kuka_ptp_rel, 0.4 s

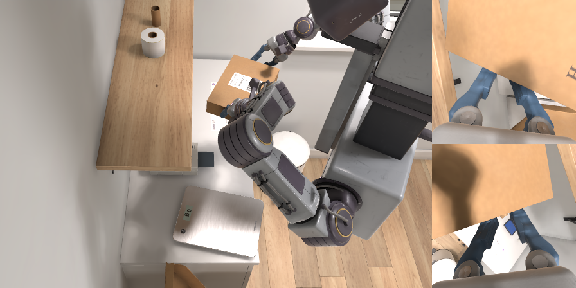R joints 159 13 -38 128 -52 -9 54, 388 -265 1350, 58 48 -66, 73 5 68, 16. L joints 131 6 74 117 60 6 112, 374 -28 1347, 55 -25 -79, -83 -6 -56, 16. Torso joints 780. Base. Camera 111 692 2253, 23 -55 -80, -89 -44 5

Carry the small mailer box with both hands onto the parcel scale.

R: PTP_REL {A1 -12.61, A2 4.27, A3 5.97, A4 2.06, A5 0.17, A6 11.97, A7 -9.27}
R: GRIP(16.0)
L: PTP_REL {A1 -8.00, A2 -0.65, A3 -6.68, A4 4.83, A5 -2.06, A6 12.70, A7 1.98}
L: GRIP(16.0)
